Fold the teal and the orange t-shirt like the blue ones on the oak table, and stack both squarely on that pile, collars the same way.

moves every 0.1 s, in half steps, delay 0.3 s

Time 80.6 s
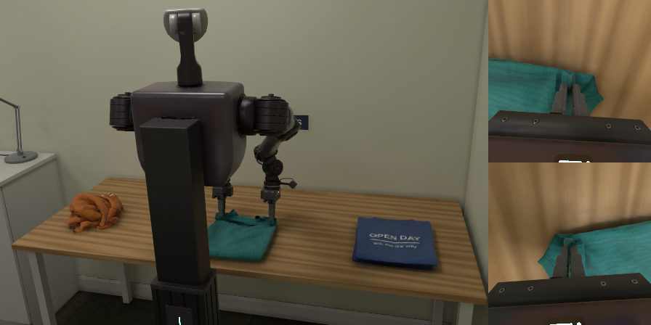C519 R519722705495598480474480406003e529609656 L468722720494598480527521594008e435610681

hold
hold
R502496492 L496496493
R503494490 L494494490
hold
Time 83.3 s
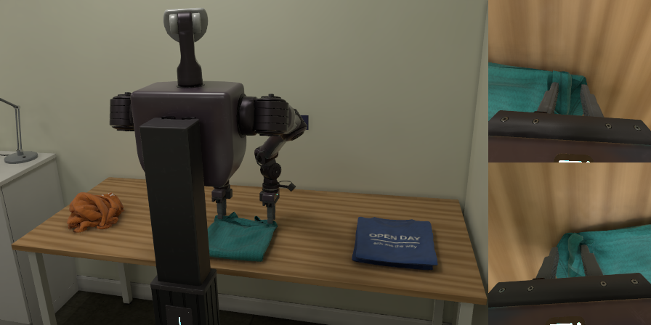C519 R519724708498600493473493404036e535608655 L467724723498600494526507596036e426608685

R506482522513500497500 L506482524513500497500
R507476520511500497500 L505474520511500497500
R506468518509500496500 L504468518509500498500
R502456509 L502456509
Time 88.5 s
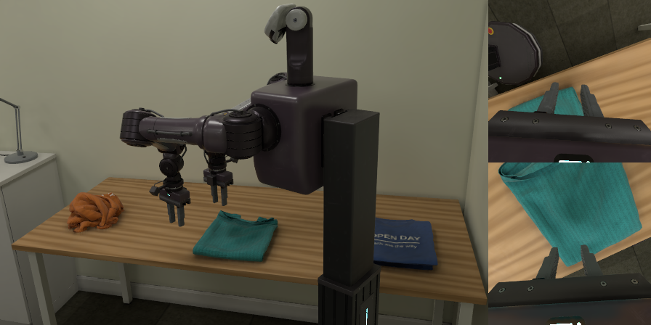C519 R469688676500600500577500436036e533583693 L435688636499600500424499565036e428583572

B497493514
hold
hold
hold
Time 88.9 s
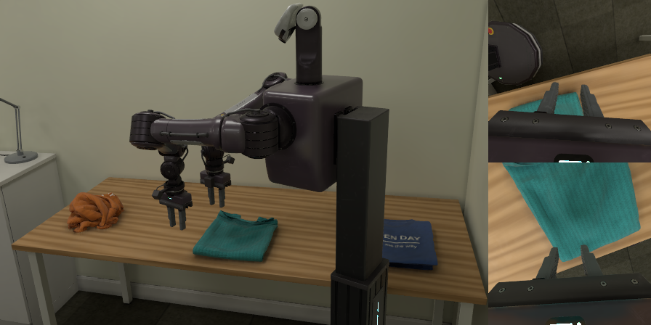C519 R468688673500600500582500442036e529583695 L437688630499600500419499558036e436583564

hold
hold
hold
R504498501500498500500 L506498500500506500500
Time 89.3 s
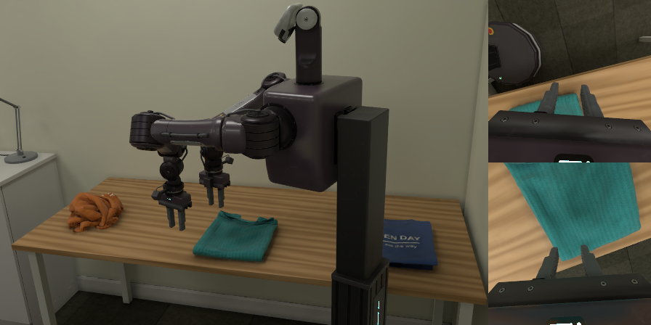C519 R467688672500600500582500443036e529583695 L436688629500600500418499558036e437583564

R501498504500494500500 L513498499500514500500
R500500508500490500500 L519500499500522500500
R501500511500488500500 L521500499500526500500
R501498513500486500500 L525498500500530500500
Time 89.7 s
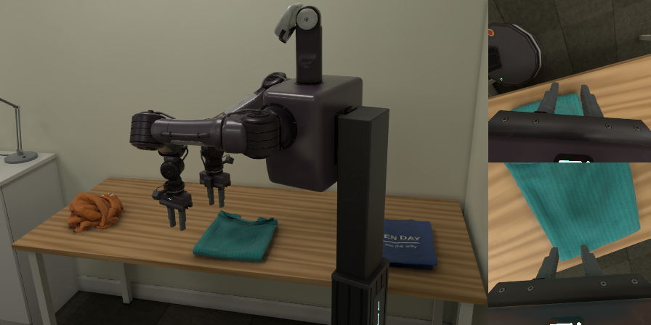C519 R467688673500600500583500444036e529583695 L437688629500600500420499560036e437583564

R502498515500484500500 L529498500500536500500
R503498513500482500500 L531500500500536500500
R501498513500482500500 L531500500500536500500
R500500515500484500500 L529498500500536500500
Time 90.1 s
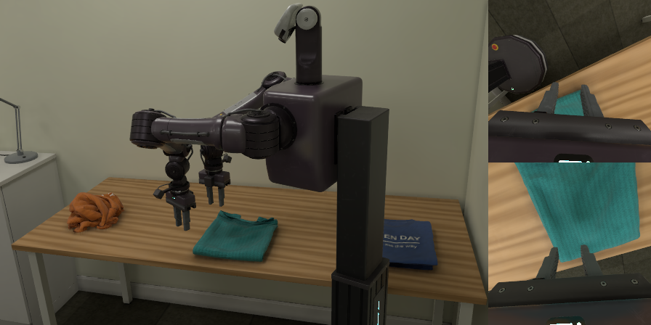C519 R467688676500600500588500452036e529583695 L442688629500600500435499576036e437582564

R500500515500484500500 L529498500500536500500e507486519
R500498515501484502500 L529498500500536500500e507486519
R501498513501484502497 L529498500500536500500
R501498513500482500497 L529500500499536502500
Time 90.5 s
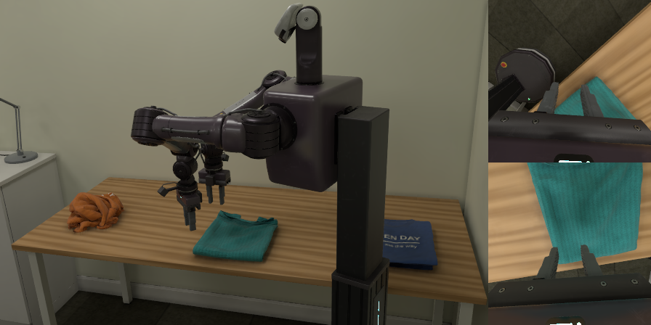C519 R467688679500600500594499465036e529582695 L448688630500600501459499591036e437581566

R501498513500482500500 L529500500500536500500
R501498513500484500500 L529498501500536500500
R501500513500484500497 L529500500498536499500
R500500508500484500500 L527500499498536499500
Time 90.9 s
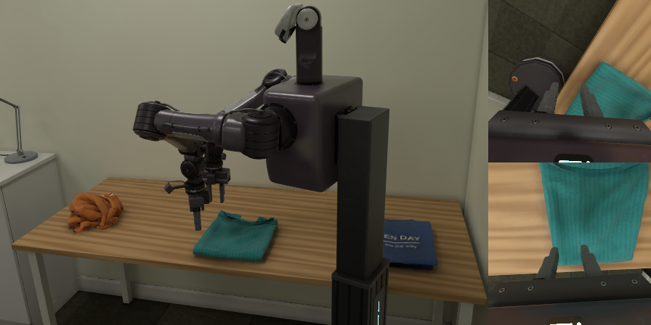C519 R466688682500600500597500477036e529581696 L454688630499600500486500599036e439578569

R501500502500486500500 L527500499500536500500
R501500498500486500500 L527500499502536501500
R499500496500484500500 L527502499500536500500
R497500495502484501500 L527502501500534500500
